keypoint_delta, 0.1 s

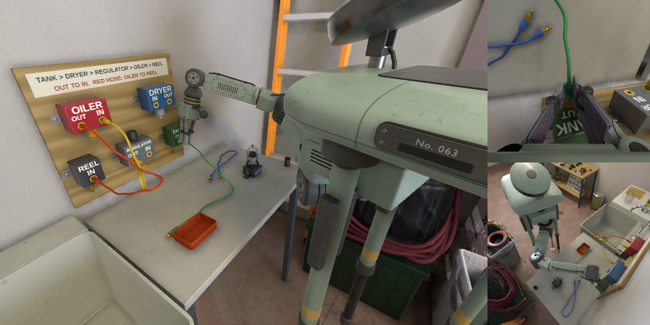R -242 394 908, -25 96 -14, -55 -26 -79, 13. Base. Camera 577, -1 49 87, 100 1 0

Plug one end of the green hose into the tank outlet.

R493502505486495494500501514 B500500500
